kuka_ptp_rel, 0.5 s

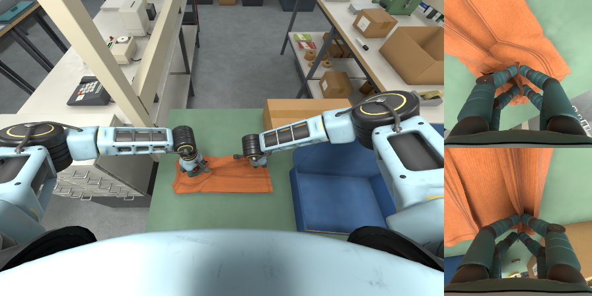R joints 80 23 -128 96 -124 69 -91, 436 -168 37, 23 -32 -92, 97 7 22, 0, tips 18 -3 131, 19 11 131, -19 8 133, -19 -7 133. L joints 67 37 -103 105 -116 69 -146, 381 113 62, -1 -1 -100, -76 65 0, 0, tips 19 8 132, 19 -7 132, -19 -3 131, -19 13 132. Torso joints 811. Base. Head 0 60. Camera 121 0 694, 50 0 -87, 0 -100 0

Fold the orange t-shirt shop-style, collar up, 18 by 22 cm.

R: PTP_REL {A1 -0.67, A2 0.49, A3 -0.36, A4 0.36, A5 -1.69, A6 -1.20, A7 1.25}
L: PTP_REL {A1 -1.44, A2 -1.00, A3 -1.45, A4 -2.02, A5 -1.97, A6 -1.82, A7 -1.80}
